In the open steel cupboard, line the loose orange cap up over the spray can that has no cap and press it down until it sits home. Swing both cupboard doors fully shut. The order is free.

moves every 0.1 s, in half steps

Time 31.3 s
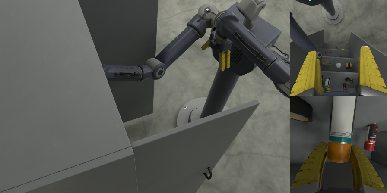C562 R396844421426536443561500421069e506864489 L575795459500600500552500415110e637762406

hold
hold
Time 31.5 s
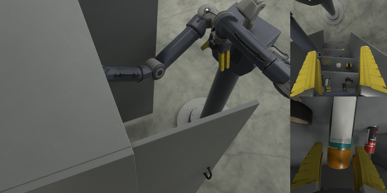C562 R396845420426536443561500421090e506865490 L574796459500600500552500415110e637762406

R502498501
R503500503
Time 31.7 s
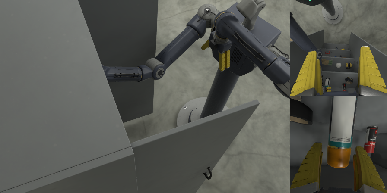C562 R396845421426536443561500421090e506865490 L574796459500600500552500415110e637762406

R523500517
R546496534
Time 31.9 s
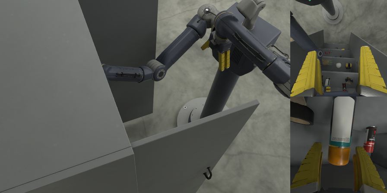C562 R399845423426536443561500421090e508868489 L574796459500600500552500415110e637762406

R563496546498500500500
R573500552497500503500
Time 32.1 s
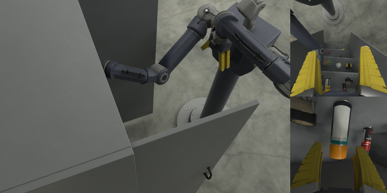C562 R405845427426536443561500421090e513874487 L574796459500600500552500415110e637762406

R581518550493502512500
R583534543487502522500e582616504
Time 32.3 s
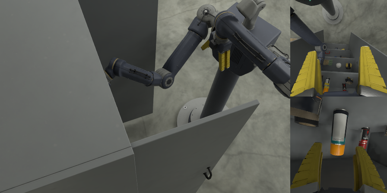C562 R416847434424529442561501420090e520884486 L574796459500600500552500415110e637762406

R576548532485502529500
R568552526483504531500
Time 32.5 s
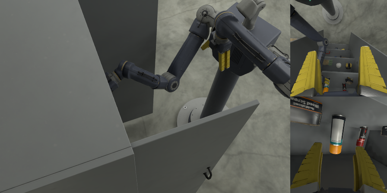C562 R424852437421517441560502420090e529898488 L574796459500600500552500415110e637762406

R566558523484504533500
R565560521482502534460
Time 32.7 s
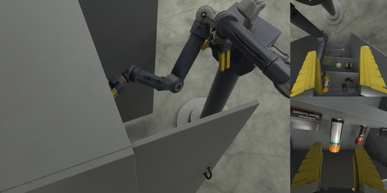C562 R431859440419504442558505419090e537911494 L574796459500600500552500415110e637762406

R568562522482502534460
R570560525484502535460
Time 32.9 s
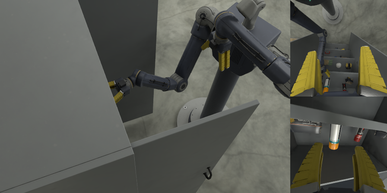C562 R438865443418490443557506418083e546922502 L574796459500600500552500415110e637762406

R577562528486502534460
R581562533488502534460
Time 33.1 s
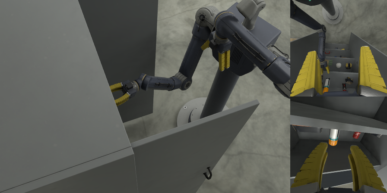C562 R447872446420478445555509417058e554931511 L574796459500600500552500415110e637762406

R582558537490502534460
R583554541489502532460
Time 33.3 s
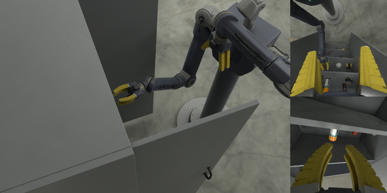C562 R455878450422467446553513416030e562939520 L574796459500600500552500415110e637762406

R582552545490502527463
R582550547492502525500 L500500500500500500460
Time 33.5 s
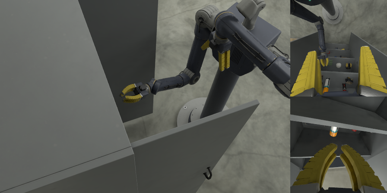C562 R464883455425458448550515415003e571943529 L574796459500600500552500415110e637762406

R581546552492502525500 L500500500500500500460
R582546556492502525500 L500500500500500500460
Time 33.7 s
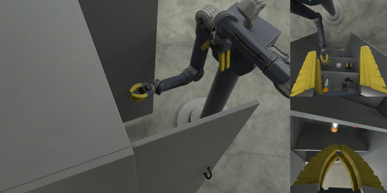C562 R473888461429451450548517414000e578946537 L574796459500600500552500415110e637762406

R581542560491504523500
R579540560491504521500
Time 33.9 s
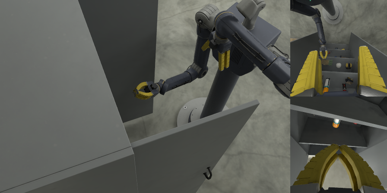C562 R482893468432444453546518413000e586948545 L574796459500600500552500415100e637762406

R576536563493502520500 L500500500500500500460
R575536568492500518500 L500500500500500500460
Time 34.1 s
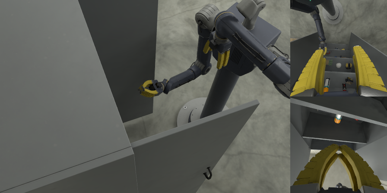C562 R488896473435440454544519412000e593949552 L574796459500600501552500415081e637762406

R574534572490500519500 L500500500500500500460
R573532574490502519500 L500500500500500500460
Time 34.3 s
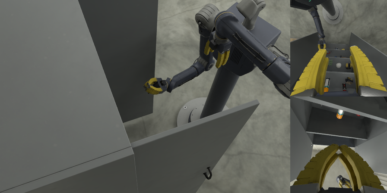C562 R498901483439433457542519411000e599949560 L575796459500600501552501415060e637763406

R567530578490502517500 L500500500500500500460
R566528580489500515500 L501500496498500500460
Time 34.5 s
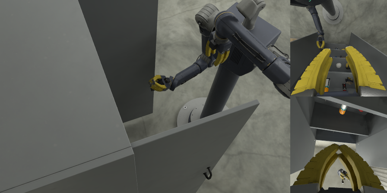C562 R505904492443429459541518411000e605948568 L574796459500600501552500415034e637763406

R564526583489498515500 L503500472499498502460
R561526586487498516500 L505498447498496507500
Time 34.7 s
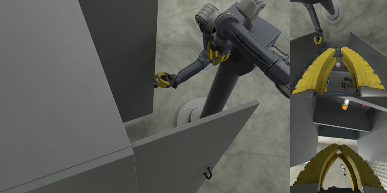C562 R512906501447425462541517410000e610946575 L575795455499600500553501415007e639763405

R559526588487498516500 L508500424495496512500
R556524589487498516500 L506500410494496516500
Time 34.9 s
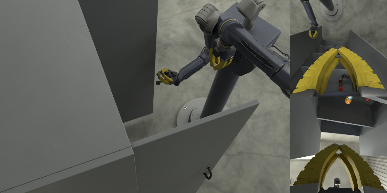C562 R519909510451421464540515410000e614945582 L576796446494600498554502416000e644764402

R552522592489498513500 L506502403492494518500
R550522592489496513500 L507504397491492523500
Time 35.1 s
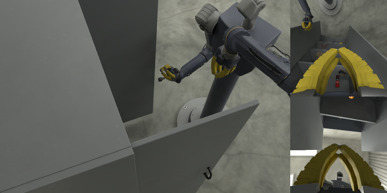C562 R523911518454418466541514410000e617942589 L576796438488599496556503417000e652767397

R547522595487496514500 L509504399490492527500
R541522597486496512500 L511506396490492527500
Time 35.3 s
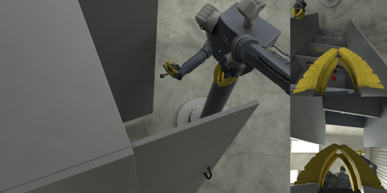C562 R529914531459414470542512410000e619940596 L577796424476597491558507419000e660771393

R536522600488494509500 L515508397490490527500
R530522602490492509500 L520506400490488527500
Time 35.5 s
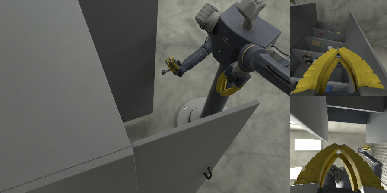C562 R532916539461412471543510410000e621937602 L579797415469594488560510421000e668776389

R520524604489490507500 L527506402494488526500
R510524603491490504500 L531506403498488523500
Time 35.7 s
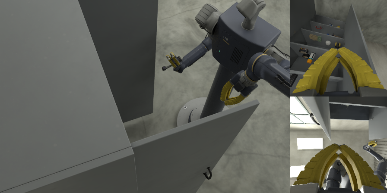C562 R534919553465410473547508412000e621934608 L582798402459590484563516424000e677782385

R488526600494488501500 L538506406502486522500
R466528595497484497500e457482565 L545506410507486519500
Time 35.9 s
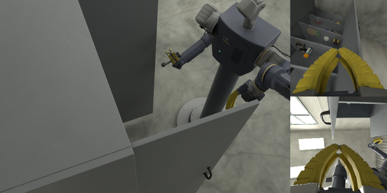C562 R532922564466410472551507415000e620932614 L587799392452586483565522427000e685789383

R439526575501484489500e439482567 L549510409510484516500
R416524552508484483500 L547512410512484515500
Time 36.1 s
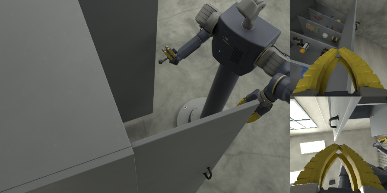C562 R528924569464412469556506417000e613930622 L591799384449585484567527431000e693795382

R400522529512484481500 L543514409517482516500
R394522512513484478500 L537516408519482518500
